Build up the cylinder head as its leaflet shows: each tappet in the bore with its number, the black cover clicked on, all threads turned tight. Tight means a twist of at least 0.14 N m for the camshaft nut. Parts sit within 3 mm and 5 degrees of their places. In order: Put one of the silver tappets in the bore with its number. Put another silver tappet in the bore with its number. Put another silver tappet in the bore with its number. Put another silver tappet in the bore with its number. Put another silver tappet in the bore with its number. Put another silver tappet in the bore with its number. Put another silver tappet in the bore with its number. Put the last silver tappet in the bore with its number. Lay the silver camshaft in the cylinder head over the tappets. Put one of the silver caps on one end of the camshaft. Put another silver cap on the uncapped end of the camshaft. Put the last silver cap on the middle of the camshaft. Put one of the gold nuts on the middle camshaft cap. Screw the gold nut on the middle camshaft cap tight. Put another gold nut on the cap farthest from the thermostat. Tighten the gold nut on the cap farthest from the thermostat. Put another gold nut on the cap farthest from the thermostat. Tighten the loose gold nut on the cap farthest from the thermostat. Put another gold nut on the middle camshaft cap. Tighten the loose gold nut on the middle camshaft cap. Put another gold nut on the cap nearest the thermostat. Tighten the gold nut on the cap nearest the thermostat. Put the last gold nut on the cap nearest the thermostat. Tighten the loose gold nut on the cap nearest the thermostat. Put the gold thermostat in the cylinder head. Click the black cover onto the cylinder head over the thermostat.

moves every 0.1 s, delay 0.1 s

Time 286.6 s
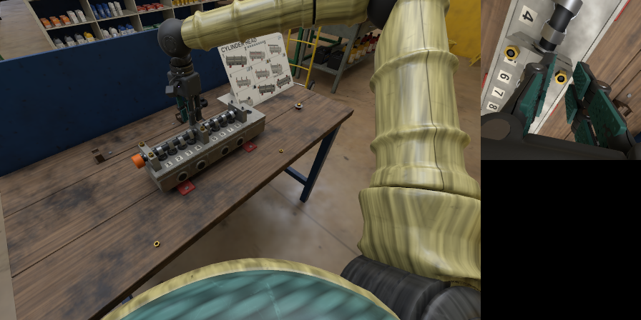C547 R456596392500600500409500540024e572514368

R499500499501447500500e505516507
R500499500500447500500e505518508
R501501500500448499500
R500501500500448499500e502515506
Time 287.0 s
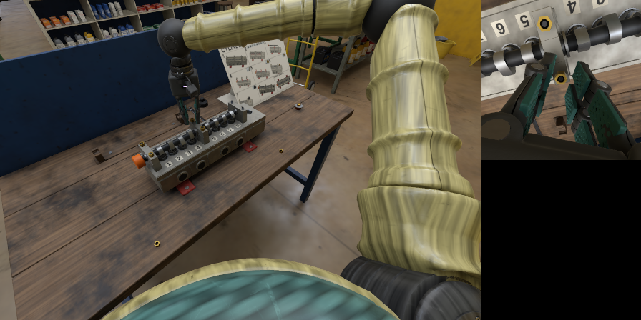C547 R456596392500600500404500472024e573520370

R498499499500448500500
R499500499500448500500e503515505
R500500500501447500500e502515505
R500501500501447499500e502514505
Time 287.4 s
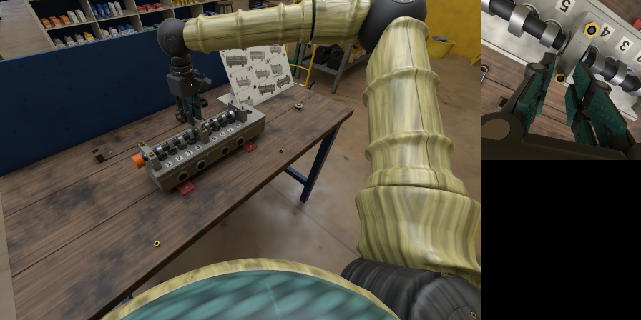C547 R456596392500600500453500412024e574525373

R500499500501448499500
R500500499500448499500e501512504
R500500499500447499500
R499500500500448500500e501513504
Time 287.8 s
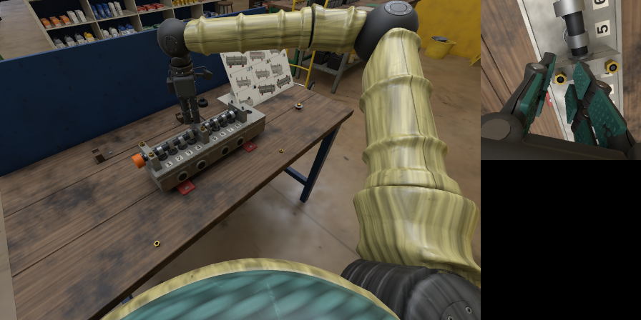C547 R456596392500600500531500405024e575531375

R499500500500448500500
R500500499500448499500e500513504
R500500499500448499500
R500500500500449500500e500511503
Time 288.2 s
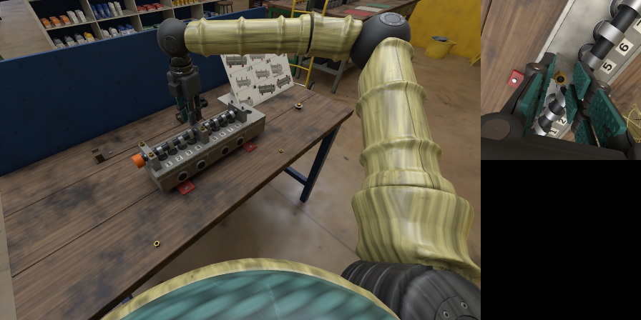C547 R456596392500600500593499464024e575537376

R499500500500450500500
R500500500501451500500e499511503
R500499500501450500500
R500500499500450500500e500509502
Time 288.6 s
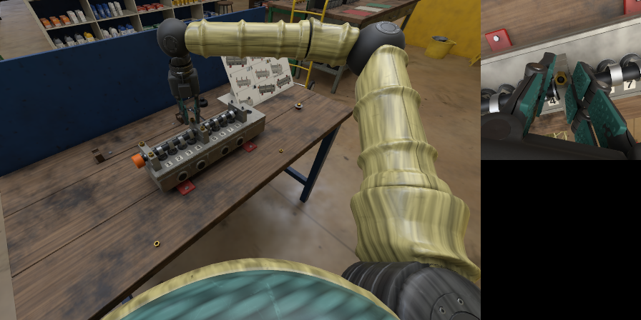C547 R456596392500600500596500529024e576540377

R500500500500451499500
R499500500500465499500e499507502
R499500499500485500500
hold
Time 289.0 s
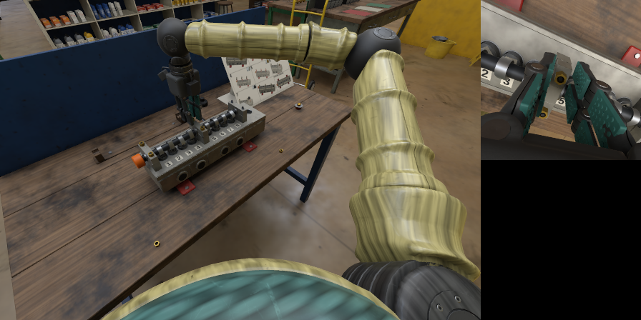C547 R456596392500600500563500578024e575543378

hold
R500499500500500500476
hold
hold
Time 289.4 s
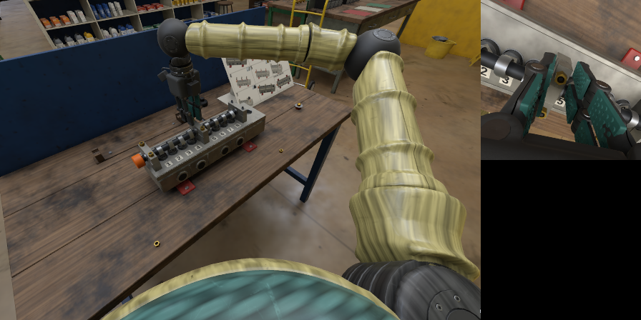C547 R456596392500600500562500578019e576544378

hold
R500500500500501500500
R500500500500516500500
R500500500500536500500e501492498
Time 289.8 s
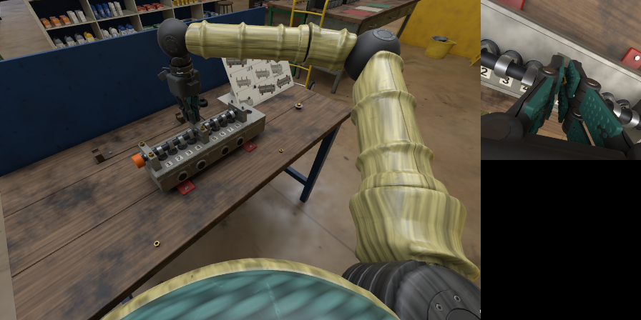C547 R456596392500600500569500572006e576543378

R500500500500548500500e501492498
R500500500500551500500e500492498
R500500500500550500500e500492498
R500500500500551500500
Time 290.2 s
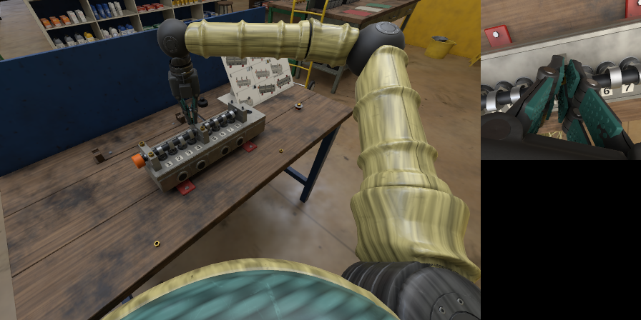C547 R456596392500600500599500515006e575540377

R500500500500551500500e501490497
R500500500500551500500e500493498
R500500500500551501500
R500500500500551501500e500490497
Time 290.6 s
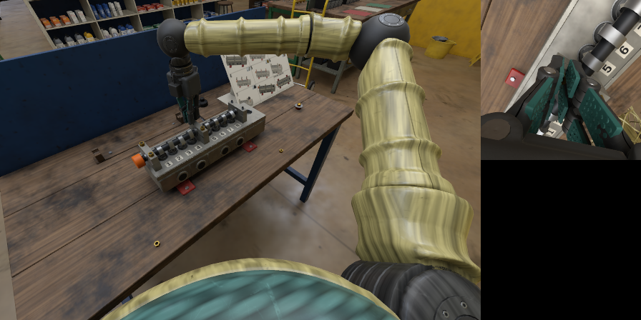C547 R456597392500600500581499442006e575537376

R500500500500551500500
R500500500500551500500e499490497
R500500500500551500500
R500500500500550500500e499489496
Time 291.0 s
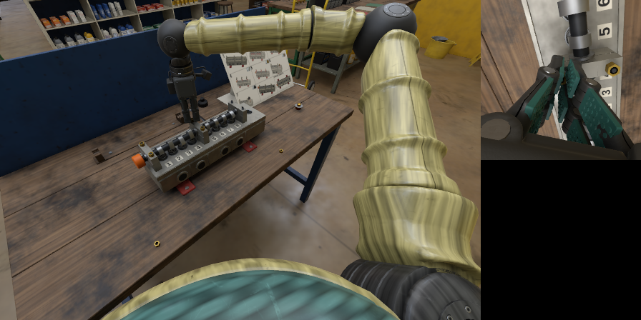C547 R456597392500600500517500401006e575532375

R500500500500551501500
R500500500500551501500e500489496
R500500500500551500500
R500499500500551501500e499489496
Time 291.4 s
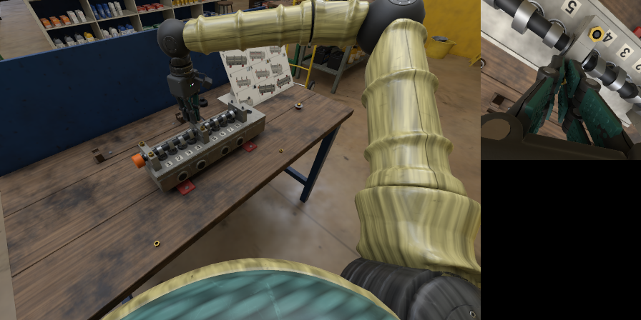C547 R456597392500600500436500423006e574525373

R500500500500551501500
R500499500500551501500e498487495
R500499500500551501500
R500499500500551501500e497486494
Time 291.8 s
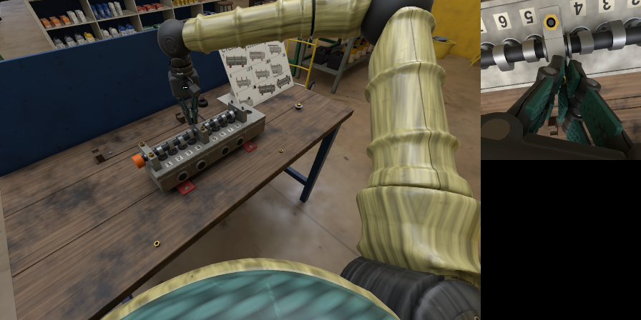C547 R456597392500600500402500480006e573521371

R500499500500552501500
R500499500500553501500e496484493
R500499500500554500500
R500499500500553500500e494483492
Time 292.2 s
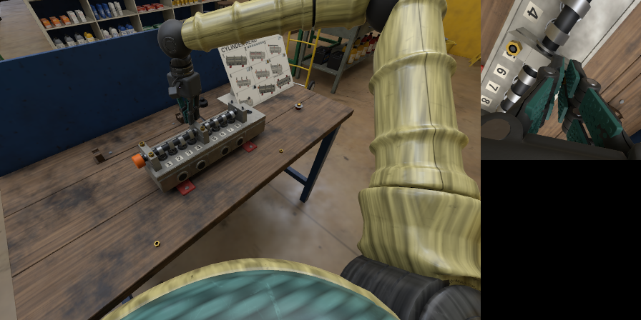C547 R456597392500600500424500565006e571512367

R500499500500545501500
R500499500500531501500
R500499500500518500518
Re501500500
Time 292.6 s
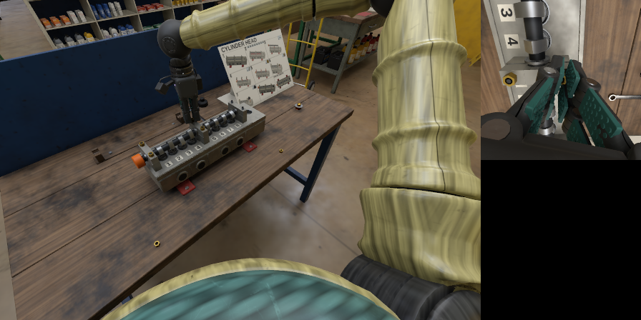C547 R456597392500600500464500593006e569506365

hold
hold
R499500500500488500500
R499500499500467500500e505511505
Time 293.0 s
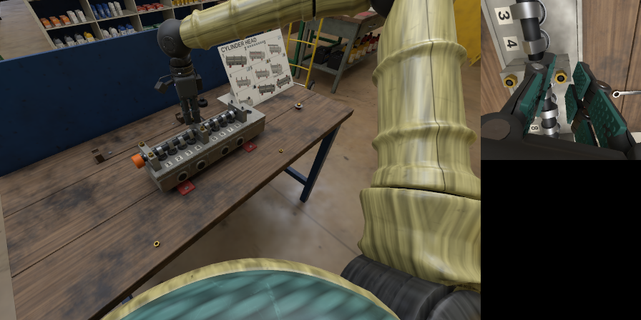C547 R456597392500600500459500591024e569508365

R500500499500452500500e507517508
R501500500500448499500e507519509
R500500500500448499500
R499500499500448500500e504517507
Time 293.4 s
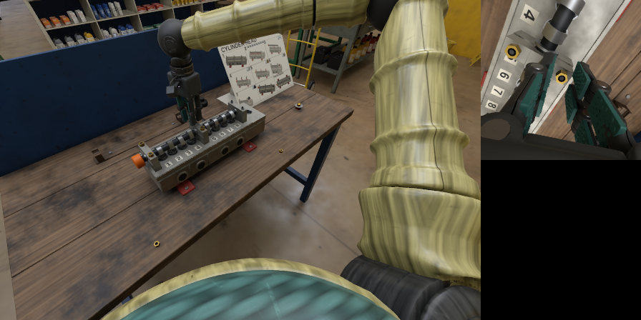C547 R456596392500600500412500547024e571513368

R499500500500447500500e505517507
R501501500500448499500e504517507
R500500500501448499500
R499500499501447500500e503515506
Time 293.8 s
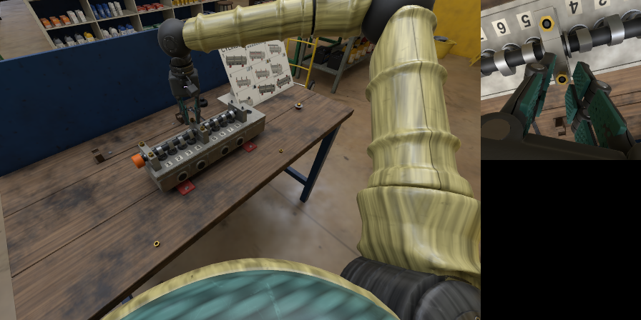C547 R456597392500600500408500461024e573521371

R499499499500447500500
R500501500500448499500e503514505
R500500500500448499500e501515505
R500500500500448499500
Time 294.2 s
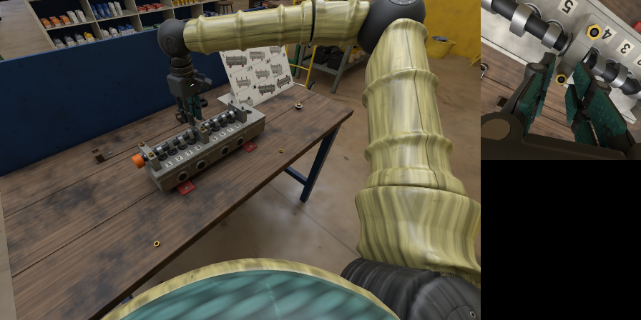C547 R456596392500600500464500407024e575528374

R499500500500448500500e501512504
R499500499500448500500e502514505
R500500500501448500500e501513504
R500500500501448499500
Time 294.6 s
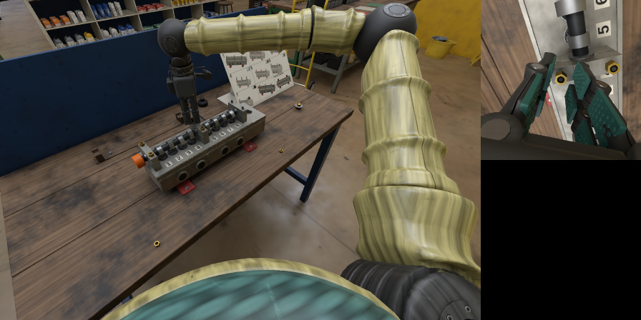C547 R456597392500600500541500409024e575533375

R500500499500447499500e501510503
R499500499500447500500e501513504
R500501500500448500500e501511503
R500500500501450499500e500510503
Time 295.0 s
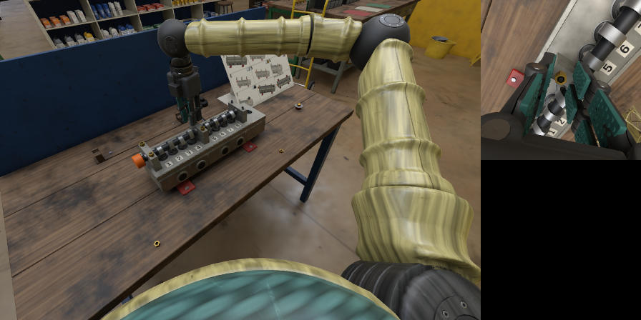C547 R456597392500600500594500466024e575538376

R499499499501450499500
R499500499500450500500e500509502
R500500500500450500500e501510502
R501500500500450499500e501509502
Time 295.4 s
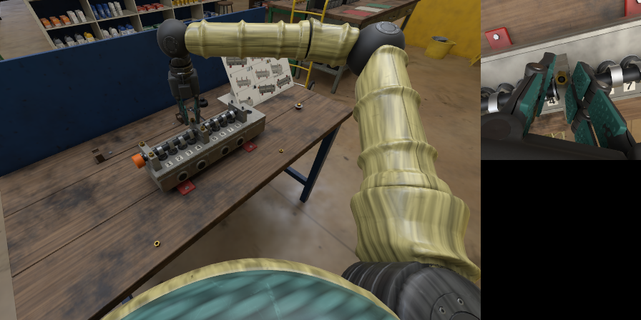C547 R456596392500600500595500531024e576540378

R500499500500452499500e501508502
R499500499500467500500
R499501500500487500500
R500500500
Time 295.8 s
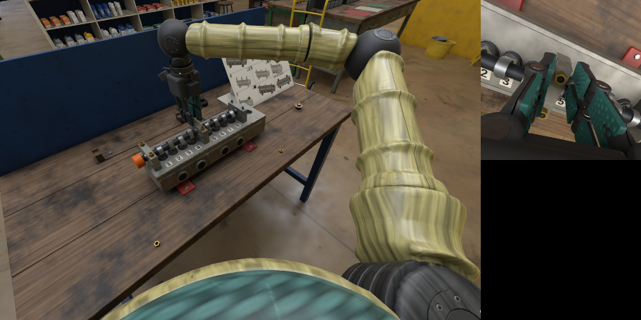C547 R456597392500600500563500578024e576544378

hold
hold
hold
R500500500500500500476
hold
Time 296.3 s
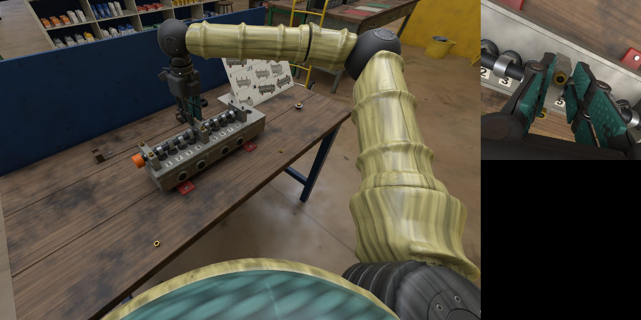C547 R456597392500600500563500578023e576544378

hold
R500499500
R500499500500508500500
R500499500500527500500e501496499
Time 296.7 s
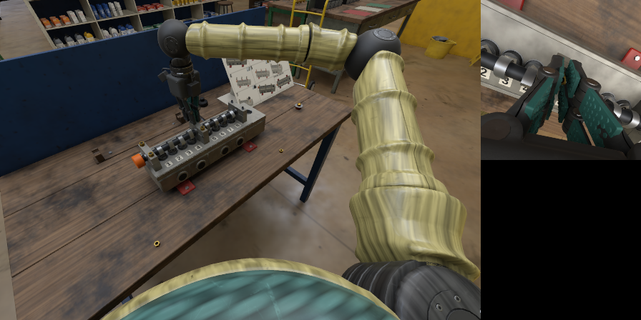C547 R456597392500600500564500577006e576544378

R500499500500544500500e500495499
R500499500500550500500
R500499500500551500500e500492498
R500499500500551500500
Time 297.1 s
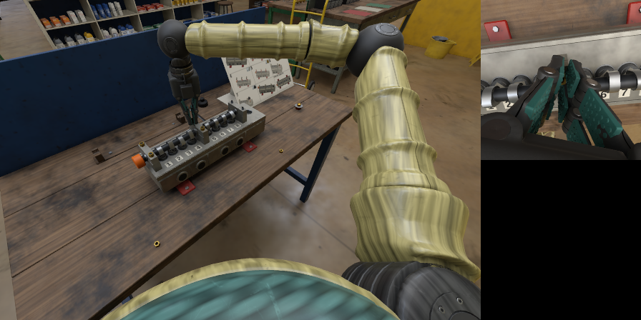C547 R456597392500600500597500523006e575541378

R500499500500551501500e500490497
R500499500500551501500e501490497
R500499500500551500500e500490497
R500499500500552500500e499489497
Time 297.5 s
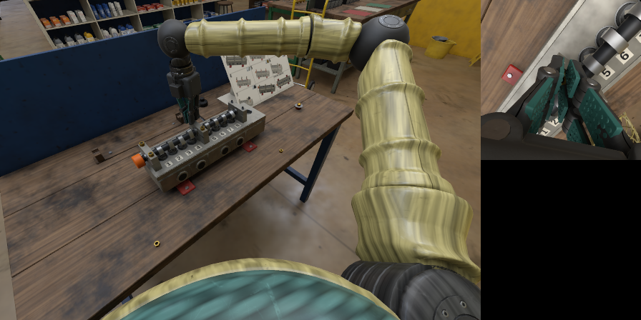C547 R456597392500600500586500448006e575537377

R500499500500551500500e500490497
R500499500500551501500
R500499500500551501500e499490497
R500499500500551500500
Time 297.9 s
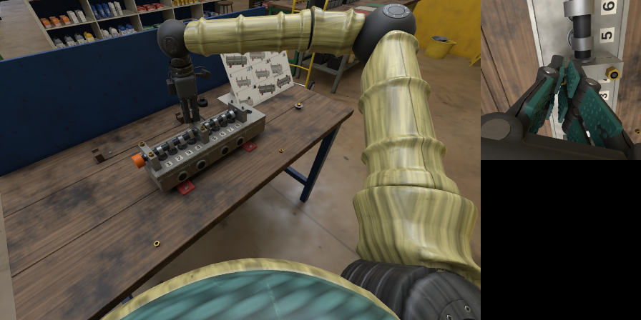C547 R456597392500600500525500403006e575532375

R500499500500551500500e499488496
R500499500500551501500
R500499500500551501500e499488496
R500499500500551501500
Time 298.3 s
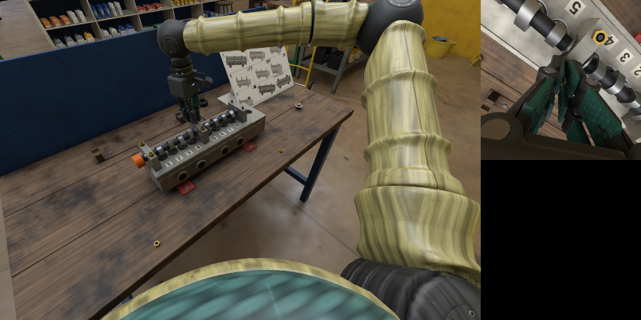C547 R456597392500600500442500419006e574526373

R500499500500551501500e499488495
R500499500500551501500
R500499500500551501500e498487495
R500499500500551501500
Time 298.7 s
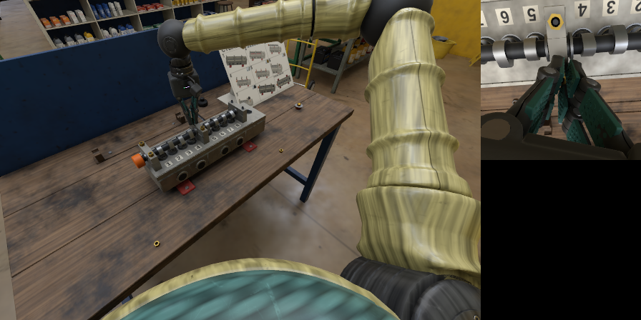C547 R456597392500600500404500474006e573521371

R500499500500551501500e497486494
R500499500500549500500
R500499500500543501500e497487494
R500499500500537501500
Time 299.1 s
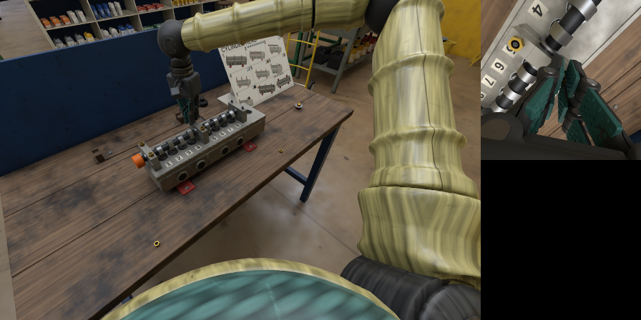C547 R456597392500600500415500552006e572514368

R500499500500529501500e498492496
R500499500500520500500
R500499500500510500500
hold
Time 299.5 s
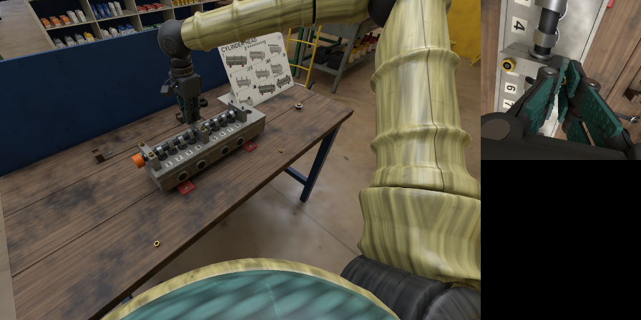C547 R456597392500600500434500575006e571512367

hold
R500499500500496500500
R500499500500491500518
R500499500500492500500
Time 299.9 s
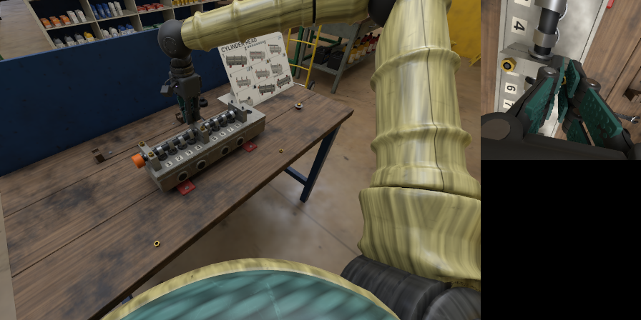C547 R456597392500600500430500571011e571512367

hold
hold
R499499499
R500492499e500500500
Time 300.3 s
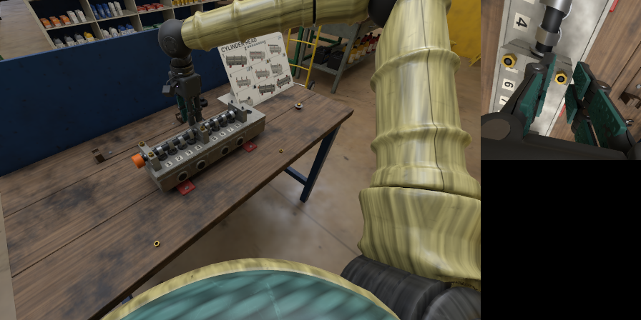C547 R456597392500600500428500569024e571512367

R502485499500498500500e505498498
R513481500500490500500e514499496
R525482500500481500500e527502494
R535490500500474500500e536509494
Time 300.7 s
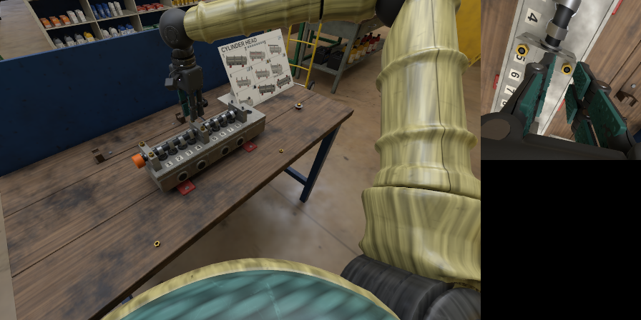C547 R461590392499600500418500557024e578512365

R540499500500470499503e540515495
R541505501500469499500e541519495
R541507501500469499500e540520493
R541509500500469499500e539521492
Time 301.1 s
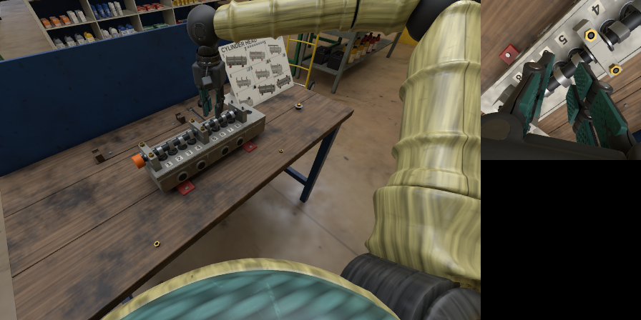C547 R477590392499600500402499521027e591517363

R541510500500468499500e539521490
R541510500500468499500e538521489
R541510500500468499500e537522487
R540510500500469499503e537521485
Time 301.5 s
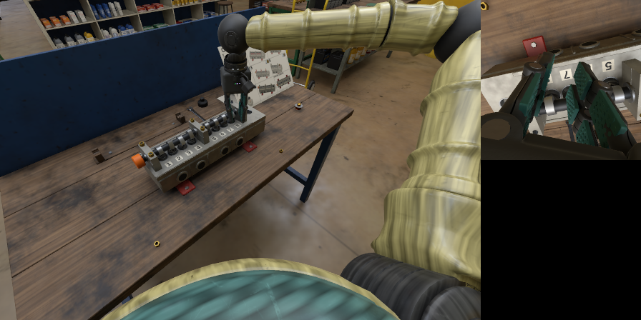C547 R495595392499600500404499472027e609527359

R541511501500469499500e535522484
R541511500500469499500e534522483
R541513500500468499500e534523481
R540517500500468499500e533524480
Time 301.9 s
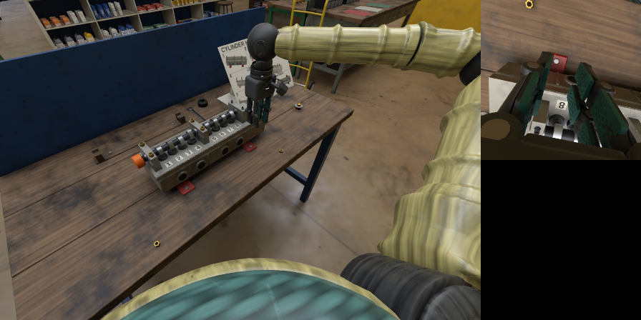C547 R513600393500600500427500431030e625537352

R540522501500469499500
R539530501500470499500
R536538500500472499500
R527542500500479499500
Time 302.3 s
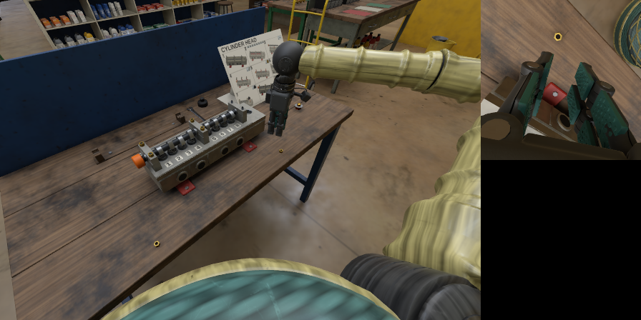C547 R531611393500600500466500406030e639548343

R516541500500487500500
R507535499501494500500e506514496
R502527499e500510501
R500514499e498504502
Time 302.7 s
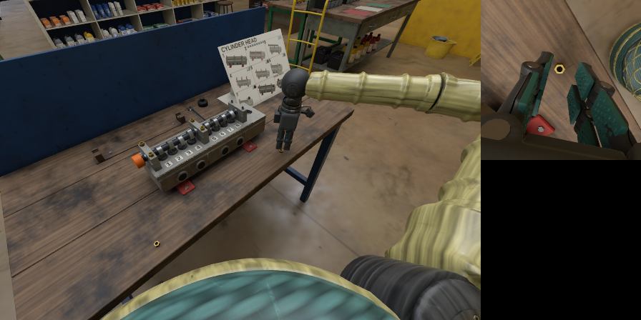C547 R538628393500600500483500401030e644555338

R499504500500500500500e499500501
Re500500500
hold
hold
hold
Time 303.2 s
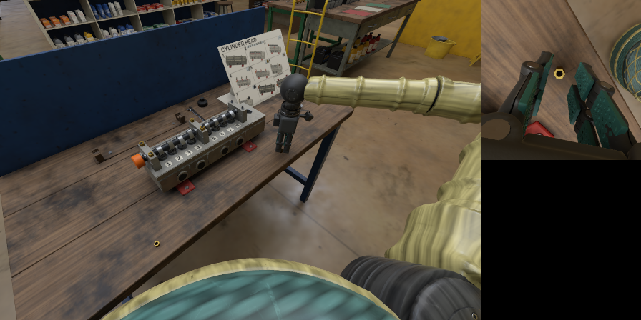C547 R538630393500600500483500401030e644556339

R499499499
hold
R499499500
R499499500
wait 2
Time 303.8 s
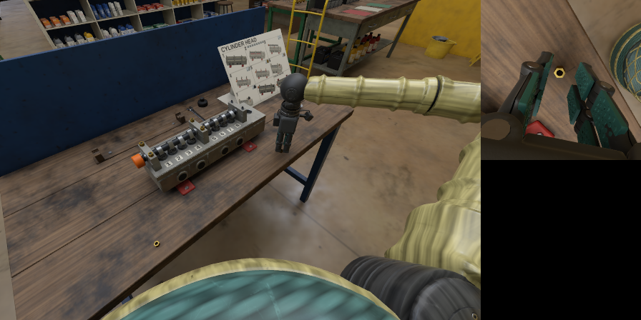C547 R537630393500600500483500401030e644556339

R499502500500506500500
R499504500500512500496
R499505500500515500500
R499506500500514500494
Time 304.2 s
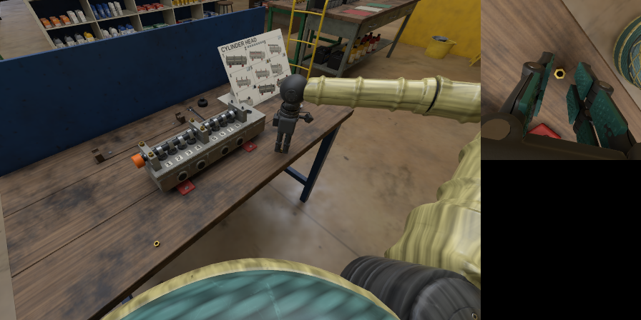C547 R537631393500600500469500405026e644556339

R499508500500509500500
R499510500500504500500
R500507500
hold
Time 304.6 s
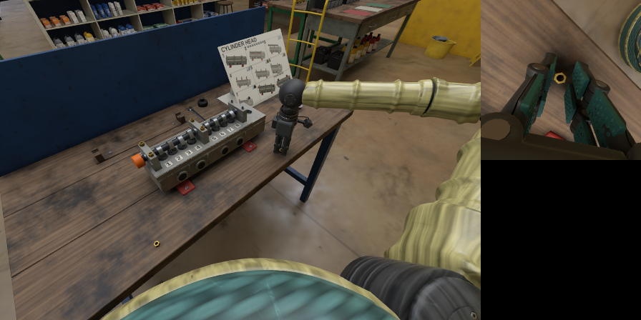C547 R537635394500600500460500408022e643557340

hold
R499499499500500500478
hold
hold
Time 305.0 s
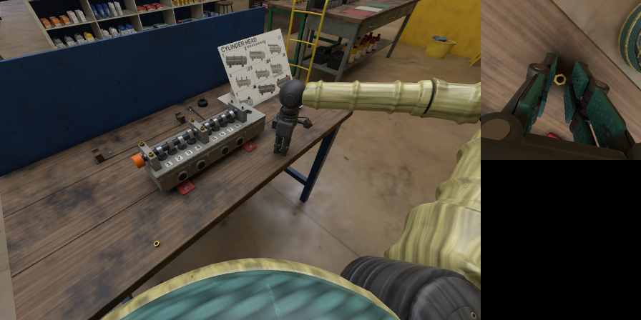C547 R537635393500600500460500408008e643557340

hold
hold
hold
R499490500
R498478501500498499500
